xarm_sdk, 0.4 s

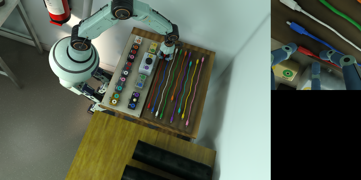R 463 157 849, 1 1 -100, 1 -100 -1, 41, tips 0 -51 147, 15 9 146, -15 9 146. Base. Camera 456 -778 2196, -7 43 -90, 95 31 8
arm.set_servo_cartesian([462.7, 157.4, 849.0, -179.3, -0.5, 0.7])
arm.set_gripper_position(244)
arm.move_thumb(0.0, -51.0, 146.9)
arm.move_index(14.8, 8.7, 146.4)
arm.move_middle(-14.8, 8.7, 146.4)
base.move(0.0, 0.0, 0.0)

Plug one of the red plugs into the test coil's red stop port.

arm.set_servo_cartesian([461.7, 160.0, 840.6, -179.3, -0.5, 0.7])
arm.move_thumb(0.0, -51.0, 146.6)
arm.move_index(14.5, 8.4, 146.2)
arm.move_middle(-14.6, 8.4, 146.2)
base.move(-0.2, 0.0, 0.0)
